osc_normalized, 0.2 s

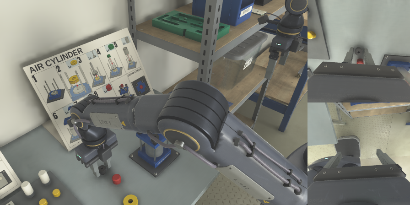R 329 -235 207, 0 0 -100, 0 -100 0, 110. L 575 349 26, 0 0 -100, 0 -100 0, 32. Base. Camera 141 588 650, 53 -58 -62, -74 -67 -1

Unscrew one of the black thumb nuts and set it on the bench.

[0.000, 0.000, 0.000, 0.000, 0.000, 0.000, -1.00, 0.000, 0.000, 0.000, 0.000, 0.000, 0.000, 0.34, 0.000, 0.000, 0.000]
